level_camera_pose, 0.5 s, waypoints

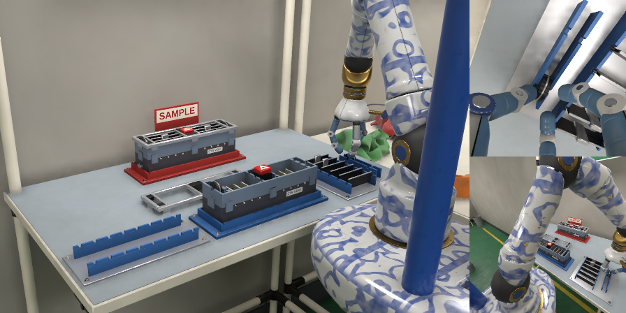R 321 508 1356, -1 100 0, -80 -1 -60, 28, tips 0 -22 147, 19 11 147, -19 11 146. Base. Camera 563, 1 37 93, 100 -2 0
R580627589499600500420499440028t500500500i500500500m500500500 B500500500

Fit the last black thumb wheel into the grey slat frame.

R580629589500600501420500440022t500505500i495498500m504498500
